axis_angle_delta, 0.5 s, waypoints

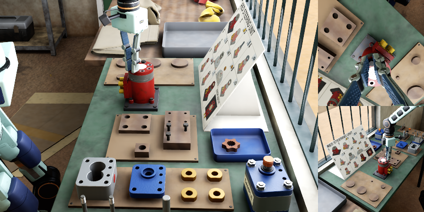R 454 28 968, -1 1 -100, -63 78 1, 12. Base. Camera 314 -1095 1527, 16 83 -53, 98 -21 -2

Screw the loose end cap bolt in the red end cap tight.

position: 0.8 -0.1 0.0; rotation: 0.00 -0.01 1.00 63.8; gripper: 2.7
base: 0.0 0.0 0.0
